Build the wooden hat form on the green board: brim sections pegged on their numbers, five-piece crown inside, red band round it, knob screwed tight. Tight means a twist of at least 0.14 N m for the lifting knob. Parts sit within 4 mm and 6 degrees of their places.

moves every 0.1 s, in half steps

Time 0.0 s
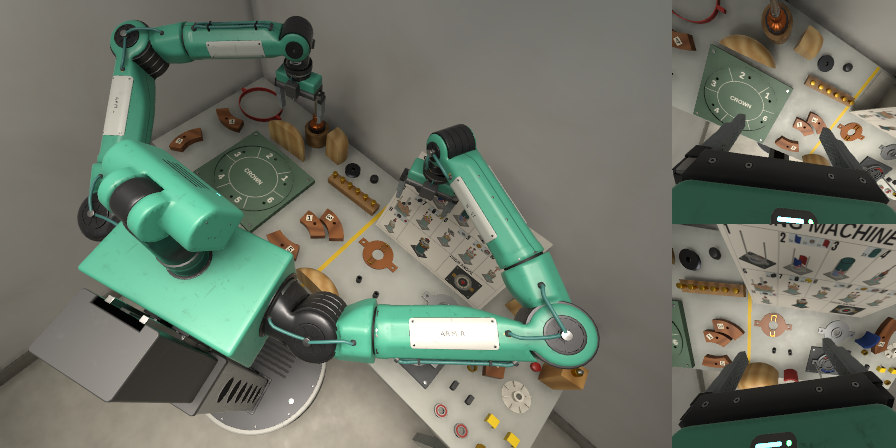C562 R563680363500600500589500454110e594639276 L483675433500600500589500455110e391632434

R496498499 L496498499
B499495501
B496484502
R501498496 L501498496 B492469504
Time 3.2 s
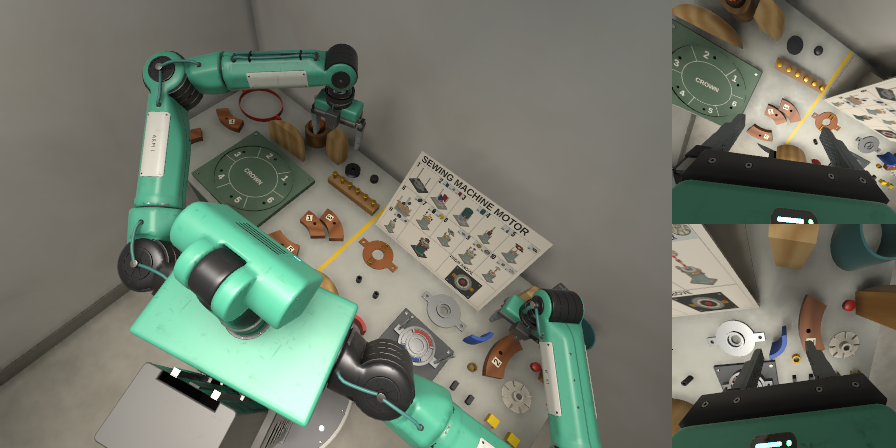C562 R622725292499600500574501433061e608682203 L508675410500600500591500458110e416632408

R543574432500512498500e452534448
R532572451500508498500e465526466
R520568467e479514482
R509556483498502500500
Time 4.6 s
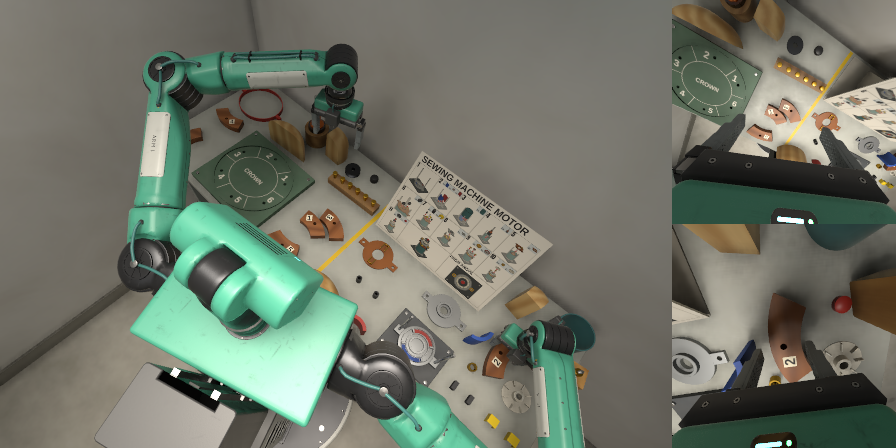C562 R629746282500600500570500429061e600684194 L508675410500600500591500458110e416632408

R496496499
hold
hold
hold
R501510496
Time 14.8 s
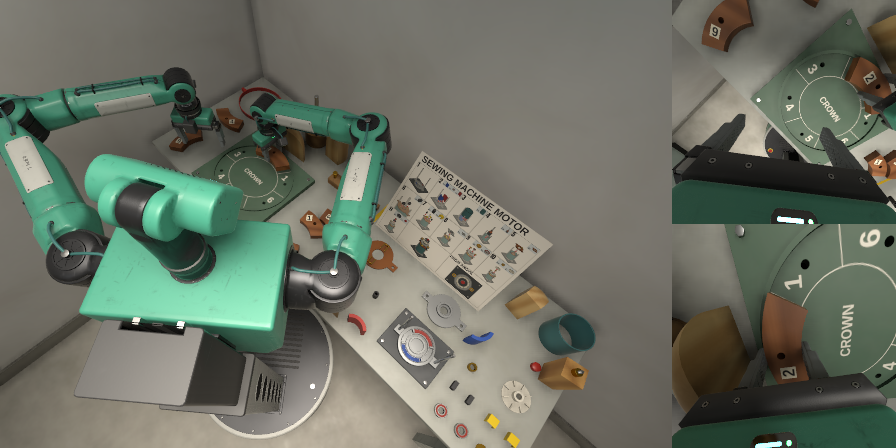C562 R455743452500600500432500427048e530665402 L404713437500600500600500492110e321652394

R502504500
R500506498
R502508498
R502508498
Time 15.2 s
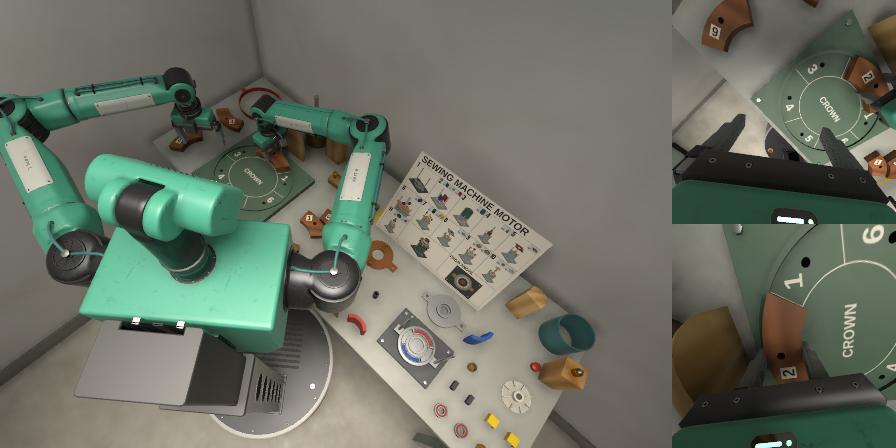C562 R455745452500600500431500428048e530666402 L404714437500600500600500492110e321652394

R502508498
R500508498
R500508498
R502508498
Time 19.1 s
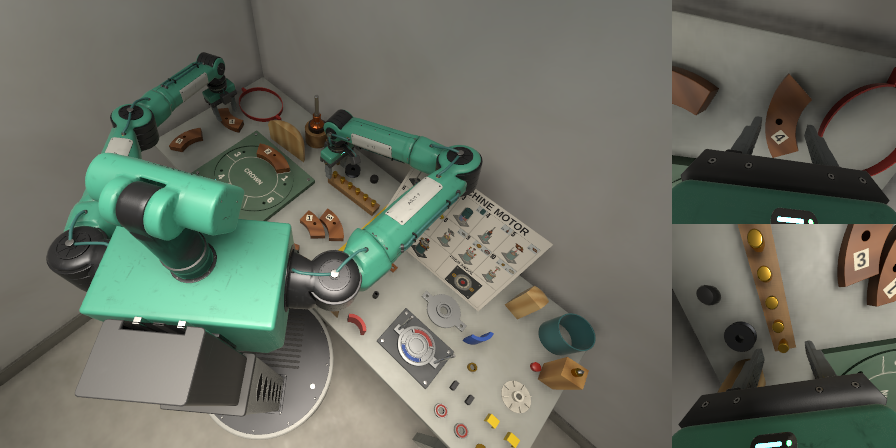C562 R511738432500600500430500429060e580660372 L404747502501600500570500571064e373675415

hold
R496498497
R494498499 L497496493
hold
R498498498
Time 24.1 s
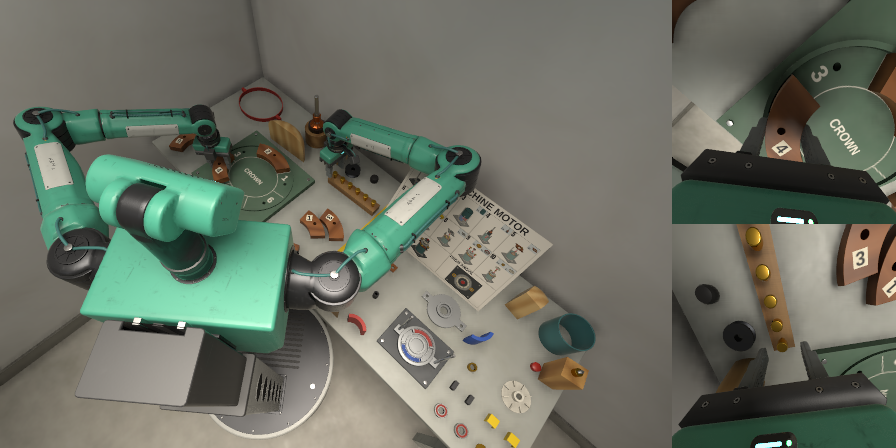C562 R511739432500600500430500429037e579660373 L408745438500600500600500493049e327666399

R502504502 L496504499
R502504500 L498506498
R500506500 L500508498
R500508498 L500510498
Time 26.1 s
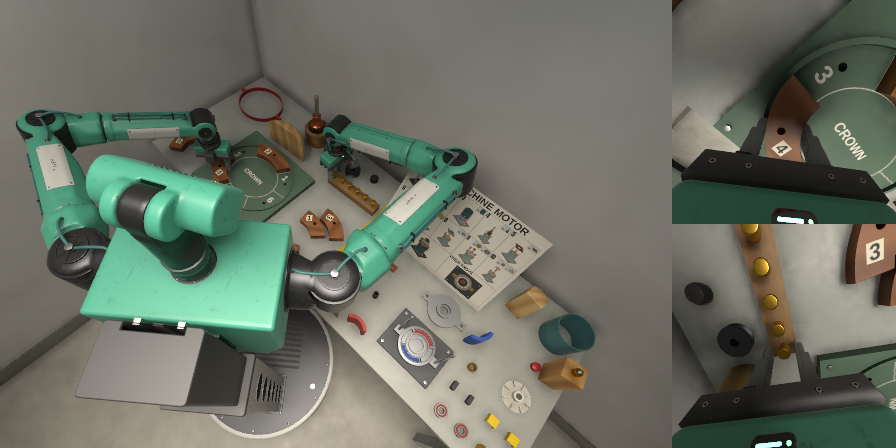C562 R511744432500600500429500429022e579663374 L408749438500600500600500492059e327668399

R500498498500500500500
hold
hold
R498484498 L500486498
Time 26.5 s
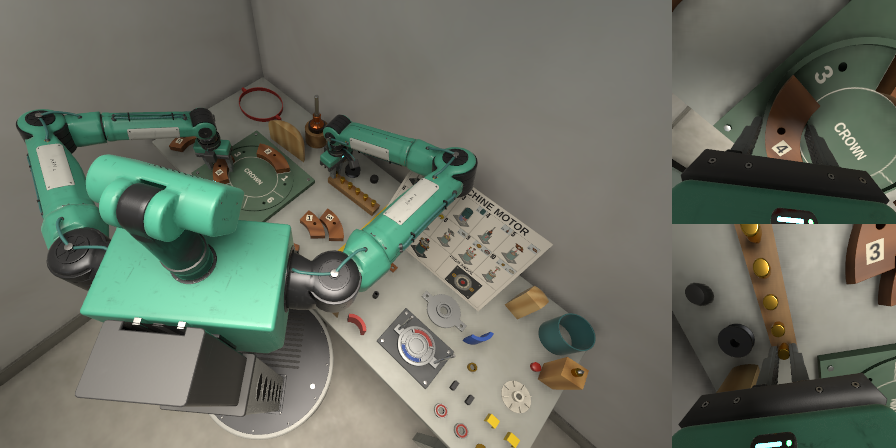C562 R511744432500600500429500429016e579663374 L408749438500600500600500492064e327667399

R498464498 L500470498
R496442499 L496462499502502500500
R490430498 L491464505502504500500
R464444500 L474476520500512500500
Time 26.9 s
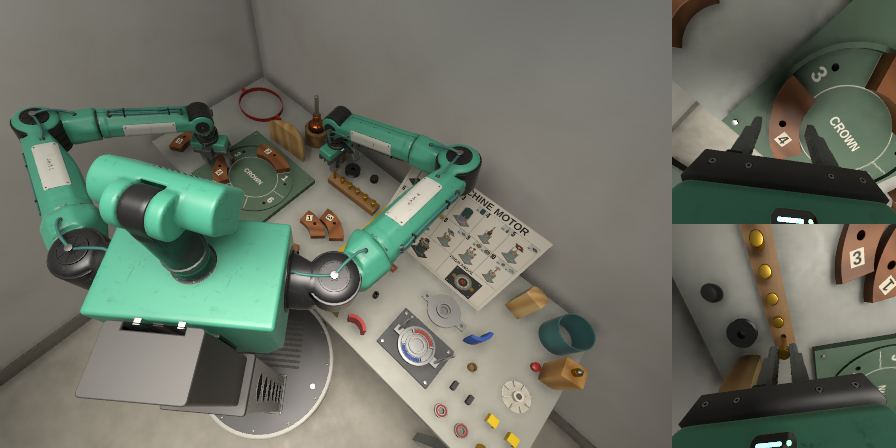C562 R510734432500600500429500429016e579659373 L407742438500600501600500491064e326665399

R431472501 L455490539500522500500
R398492506500502500500e434490560 L432498560500534500500
R377496506 L417500572500542500500
R369496505 L411498577500544500500e489500492
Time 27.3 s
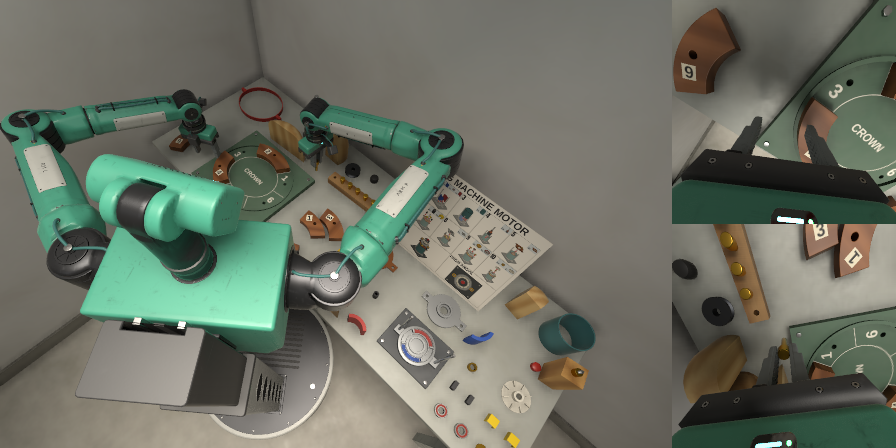C562 R491730434500600500428500430016e567656384 L394741450500600500595500468064e322665396

R368498503 L411500577500544500500
R369498505500502500500 L415504577502544500500
R369500505 L419516572502544500500
R369498505502502502500 L431522562502538500500
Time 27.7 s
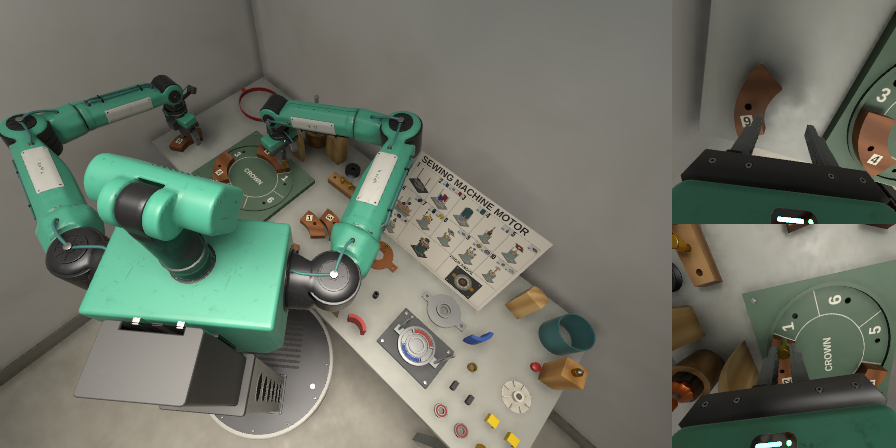C562 R462730436501600500428500431016e545657397 L376743467501600500580499440064e320667395

R371498505502502502500e384506538 L448524546502528502500
R371498505e377504531 L467518529502518502500e518510511
R371498505502502500500 L483510516502512502500
R374496504 L493502507
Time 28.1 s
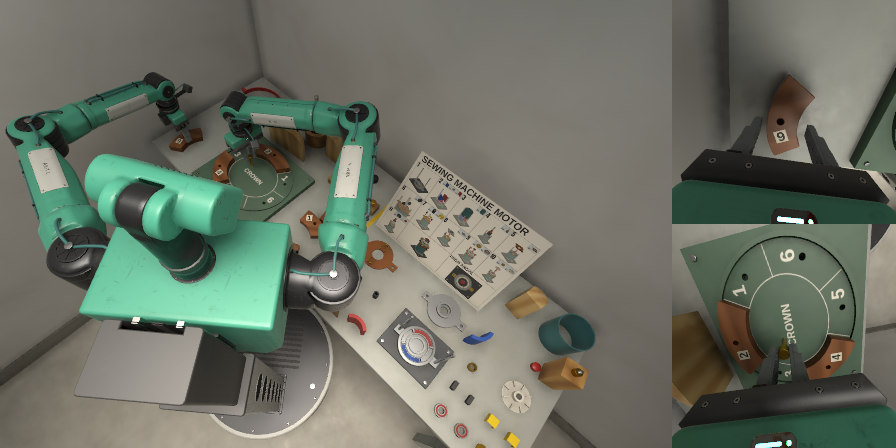C562 R434730438500600500427500432016e519658404 L367747475500600500570500428064e322669396

R380498503
R398504504500502502500
R420510503 L505496497500500500500
R451510502
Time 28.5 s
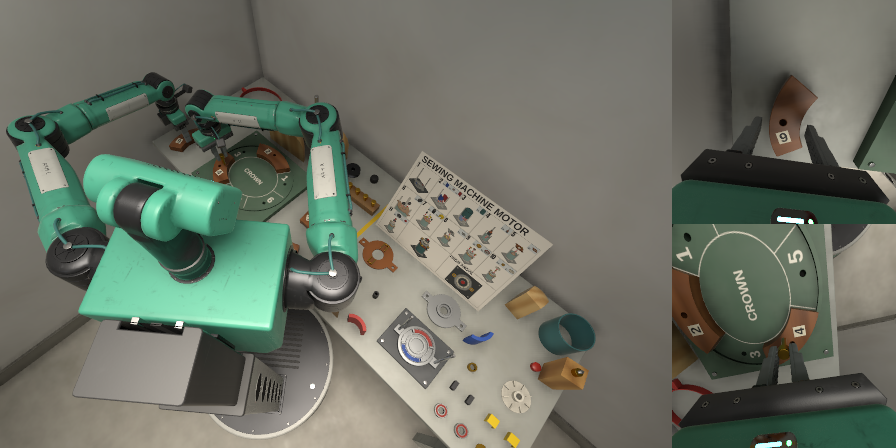C562 R411732439500600499426500433016e497661404 L367748475500600500569500428064e322669396

R476508500
R492504501
R498500498502500500500
hold
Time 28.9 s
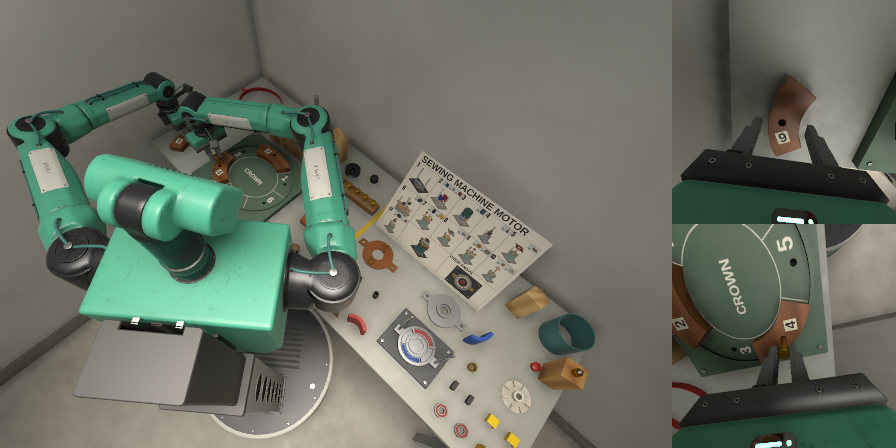C562 R408733439500600500426500433016e493662404 L367747475500600500569500428064e322669396

hold
R502498498
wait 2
R505498497
L502496498
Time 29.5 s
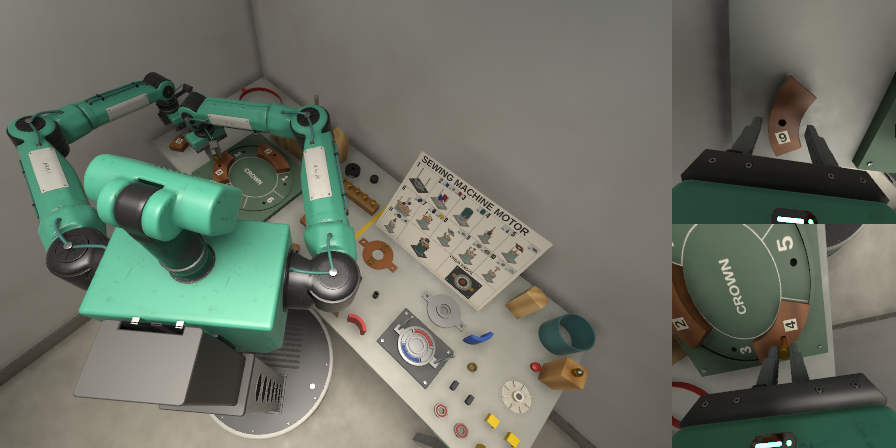C562 R408733439500600501426500433016e493662404 L367747475500600500569500428064e322669396

R504498499
hold
hold
L503498496
R502500498 L503502496
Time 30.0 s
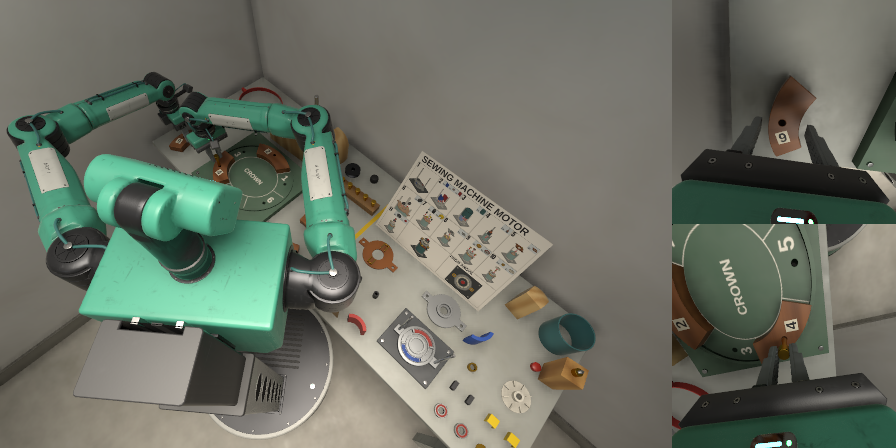C562 R408733439500600501426500433016e494662404 L367747475500600500569500428064e322669396

R502502498 L503506496
R502506498 L502508498
R502508498 L502508498
R502508498 L502508498
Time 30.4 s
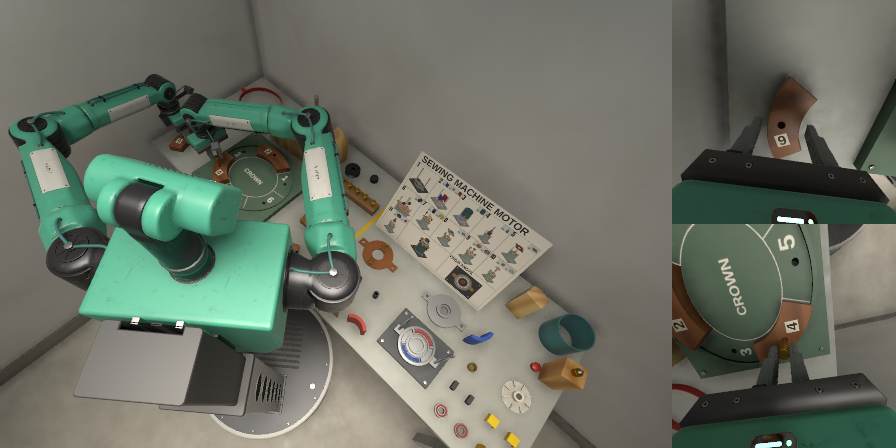C562 R408735439500600501426500433016e494663404 L367749475500600500569500428064e323670396

R503508496 L503508496
R501508496 L501508496
R500508498 L501506496
R502508498 L500506498
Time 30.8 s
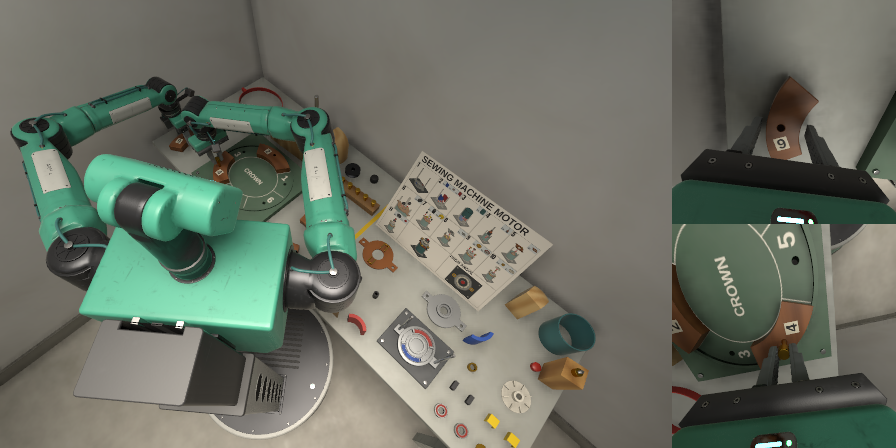C562 R408737439500600501426500433016e493664404 L367752475500600500569500428064e323671397

R502508498 L502508498
R502508498 L502508498
R502508498 L502506498
R502508498
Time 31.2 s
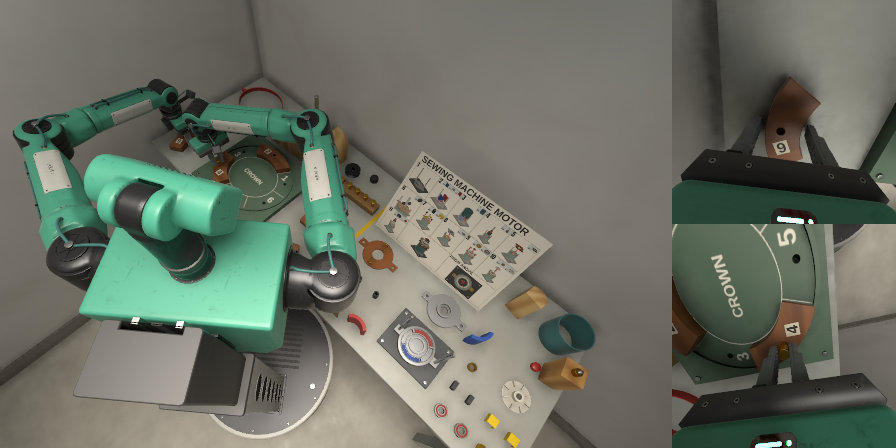C562 R408739439500600501426500433016e493666404 L367754475500600500569500428064e323672397

R502508498
R503508496
R503508496
R502510498
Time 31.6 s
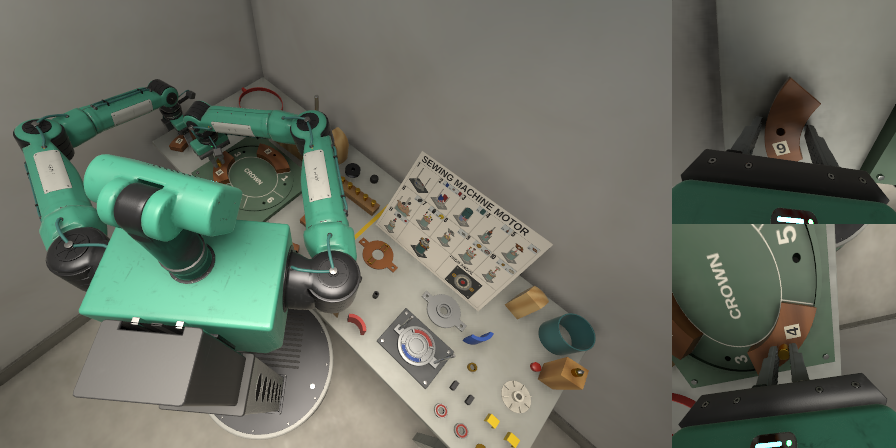C562 R408741439500600501426500433016e493667404 L367754475500600500569500428064e323672397

R502510500
R502508498
R502506498
hold
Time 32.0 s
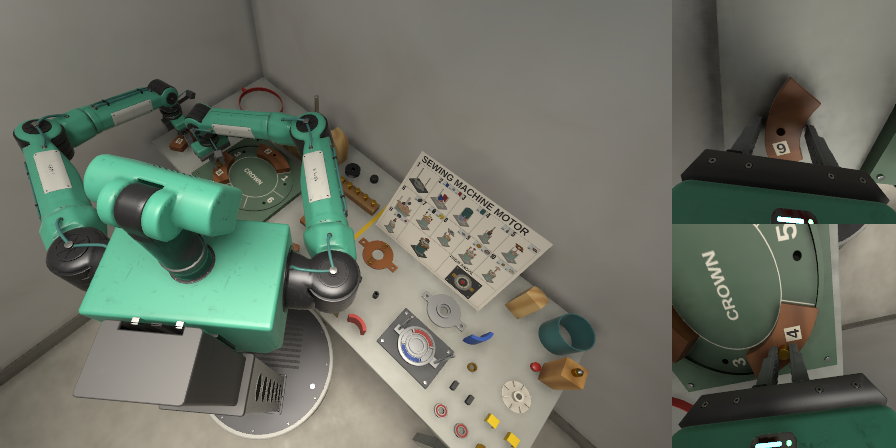C562 R408744439500600500426500433016e493668404 L367754475500600500569500428064e323672397

hold
R502500498500500500517 L500498498500500500460
L500498498500500500460
R502500498 L502498498500500500460
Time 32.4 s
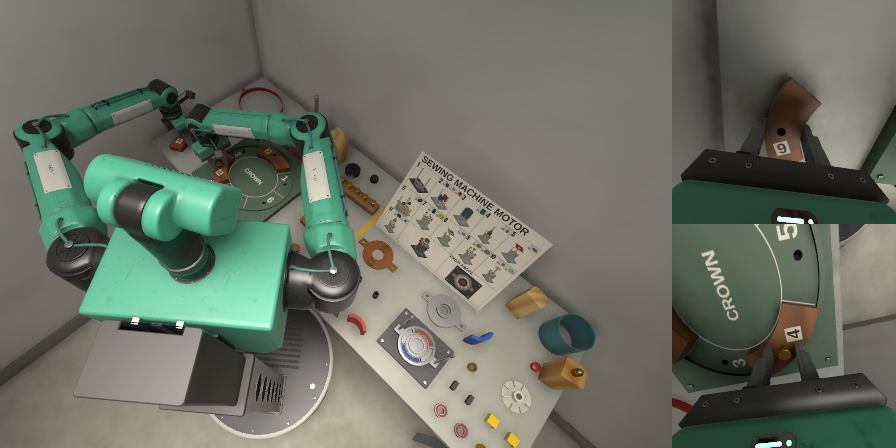C562 R408744439500600500426500433033e493668404 L367754475500600500569500428049e323672397

L502496498500500500490
R502494498 L502496498500500500490
R502478498 L500498498500500500490
R507462497 L500494498
R523462494 L501486496
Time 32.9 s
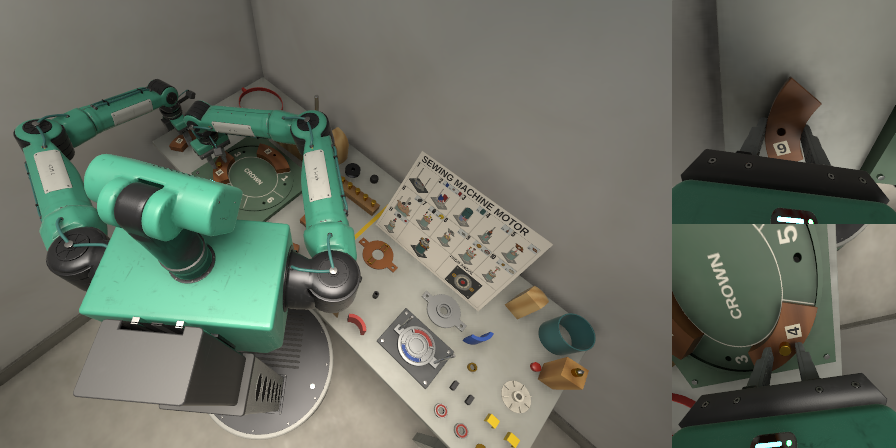C562 R409740439500600500426500433033e494666404 L367754475500600500569500428049e323672397

R548474492 L505474495500504500500
R583486489 L516460486500516500500
R612494486 L530448475500534500500e494474497
R628496484500498500500 L549442457502560500500e494470497
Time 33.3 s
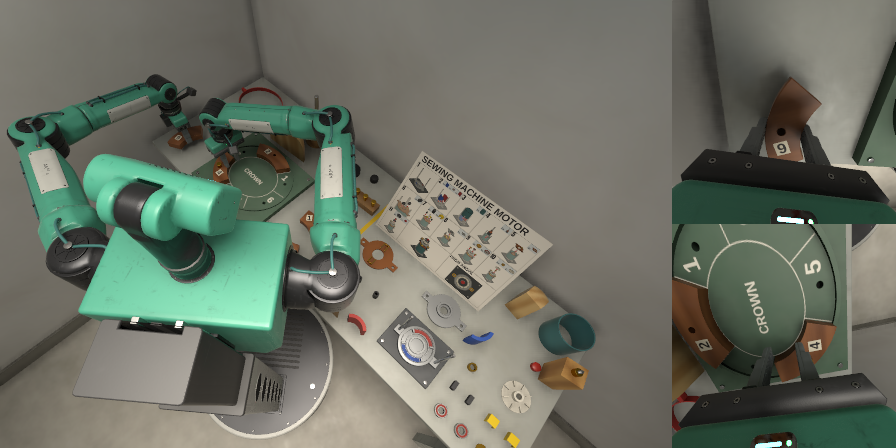C562 R424737437500600501426500433033e510662405 L370747473500600500560500420049e322669396

R632498483 L566442442500582500500e496474497
R632498483 L573448435500592500500e500480500
R632500483500498500500 L578460434500596500500e507486505
R630498483 L578474434500598500500e511488508
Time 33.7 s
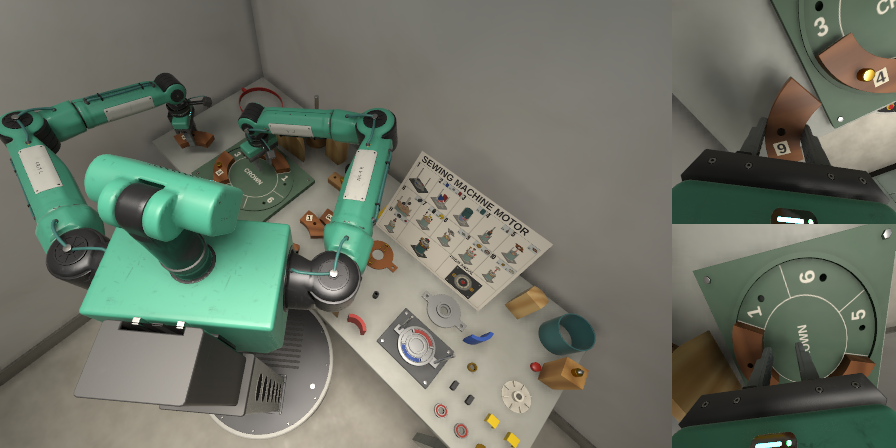C562 R452737434499600501427500432033e537660400 L385736460500600500499500400049e320663395

R632498483498498500500 L580488432500598500500
R632498483 L580494432500598500500
R632500483498498498500e603496442 L578498432500598500500
R630498483e595494436 L578498432500598500500
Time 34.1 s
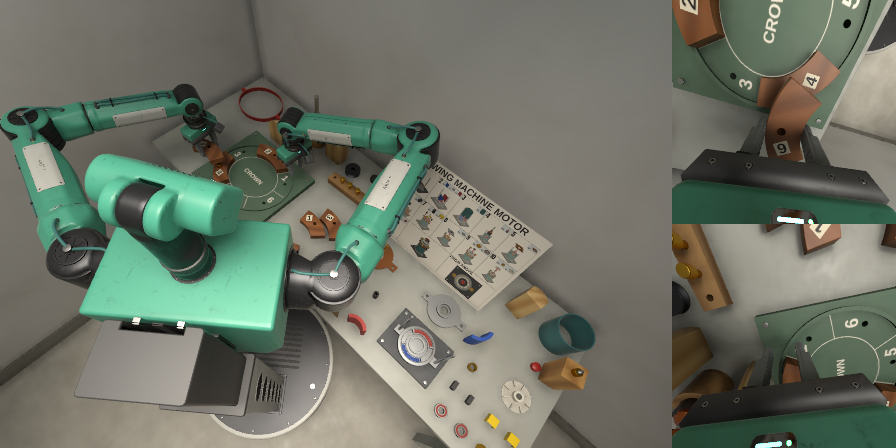C562 R481737430500600501428500431033e561659388 L402735446500600500432500426049e324663397

R628498484e590496432 L578498432500598500500e537498524
R626498484500498500500e585502427 L578498432500598500500e540496527
R618498485e574504429 L578496434500598500500e546498528
R595502487e554504442 L578498432498598500500e550500530
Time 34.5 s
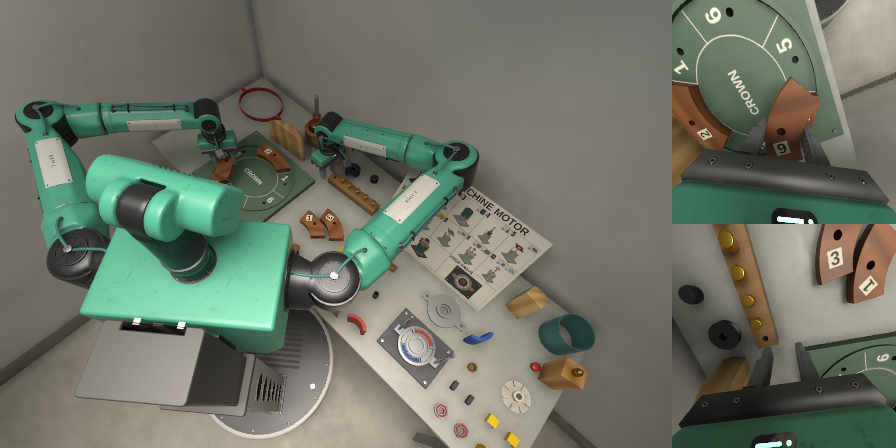C562 R507737427499600501429500430033e580658372 L418735431500600500400500490049e332662402

R568504491 L576500433498598500500e554500529
R541506495 L576506433500598500500
R521506497 L574516433500598500500
L573530435500596500500
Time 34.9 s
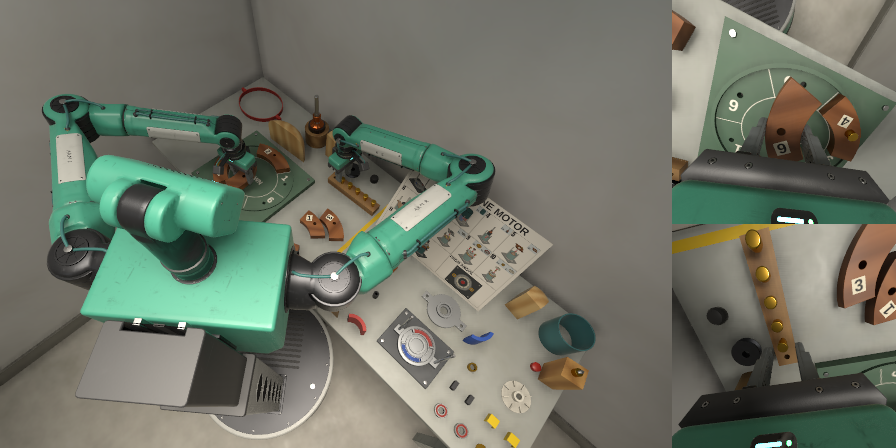C562 R518738426500600500429500430033e585659365 L435737417499600500420500559049e344663408

R500500498 L566536440500586498500e565522525
R498498498 L555532450500570498500e558518519
L538524464500554500500e544512513
L524516478500534500500
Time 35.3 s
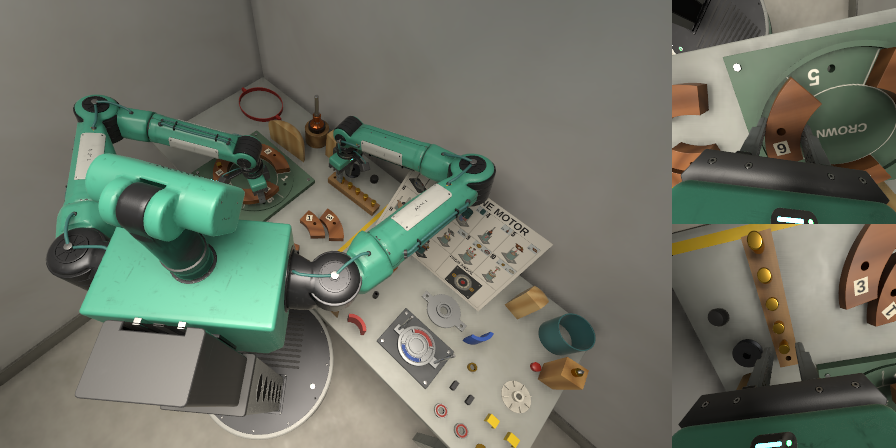C562 R518739426500600500429500430033e585659365 L447744407500600500461500592049e357667413

L512506488500516498500
hold
L498500498500502500500
hold
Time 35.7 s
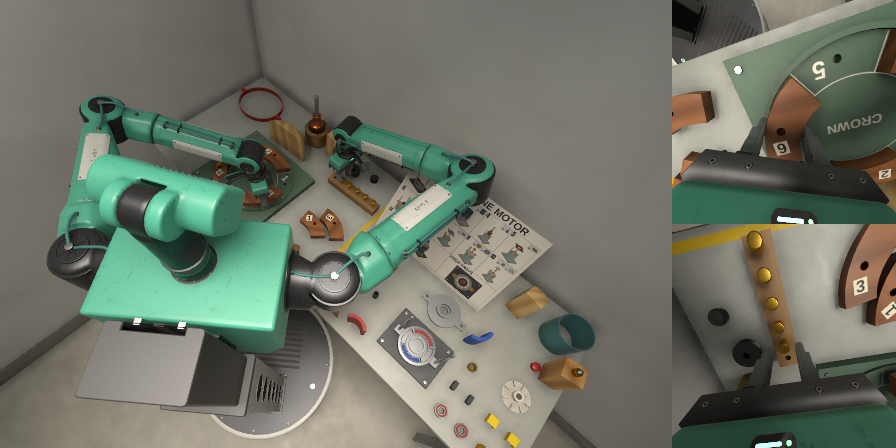C562 R518738426500600500429500430033e585659365 L449745405500600500469500595049e359667413

L498498498
hold
hold
R496496497 L496498499
R494496499 L494498499
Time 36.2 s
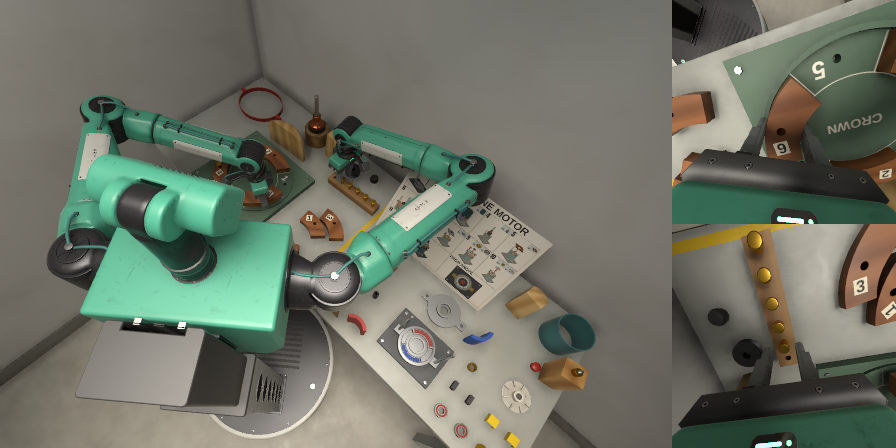C562 R518738426500600500429500430033e585659365 L449745405500600500469500595049e359667413

hold
hold
hold
R498500498
R498502500 L500500498
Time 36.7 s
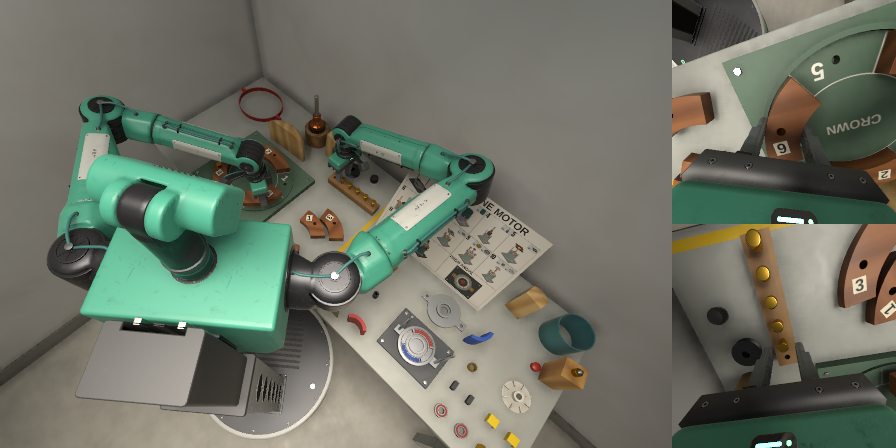C562 R518738426500600500429500430033e585659366 L448745405500600500469500595049e358667413

R500506502 L500502498
R500508502 L498506498
R498510500 L498510498
R496510497 L498510498
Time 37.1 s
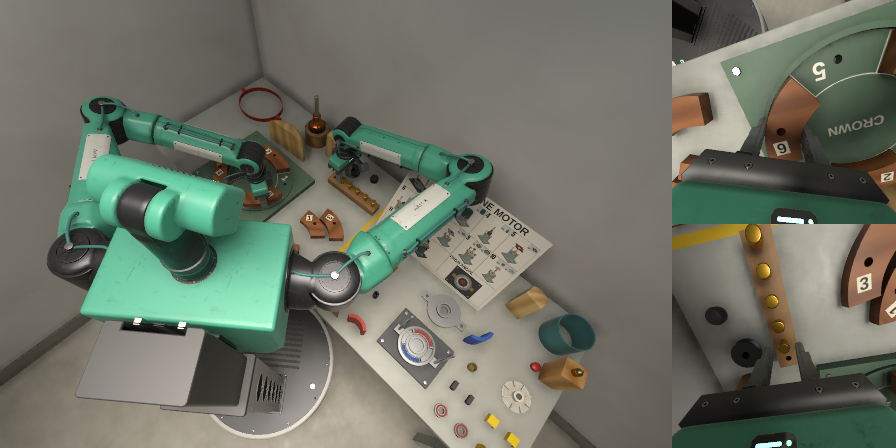C562 R518740426500600500429500430033e585660366 L448747405500600500469500595049e359668413

R498510498 L498510498
R498510498 L498508498
R498508498 L498508498
R498508500
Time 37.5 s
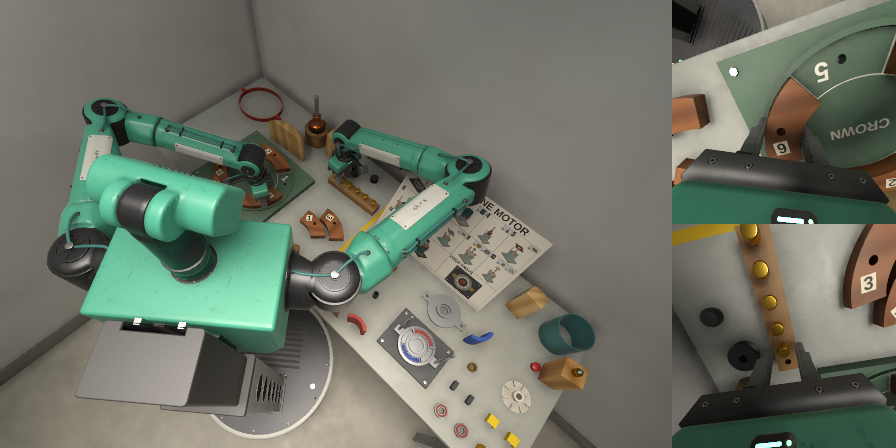C562 R518743426500600500429500430033e584661367 L448749405500600500469500595049e359670413

R500508500
hold
R498500498
hold
hold
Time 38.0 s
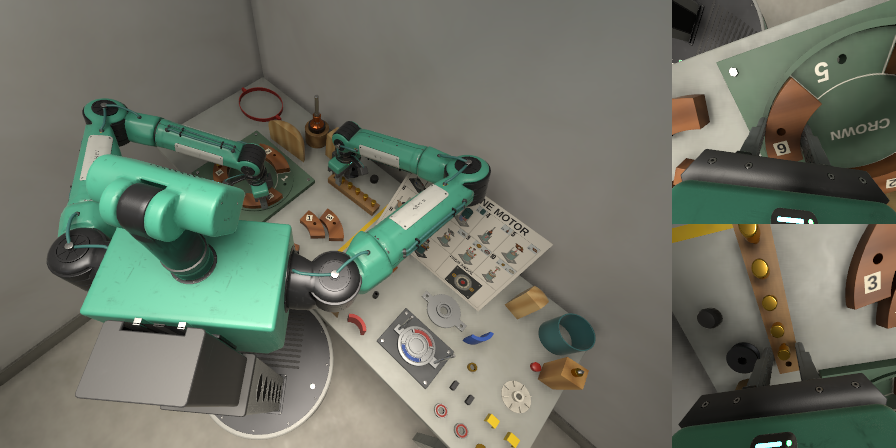C562 R518744426500600500429500430033e584662367 L448749405500600500469500595049e359670413

R498498500500500500467 L500502498500500500515
hold
hold
L498498500
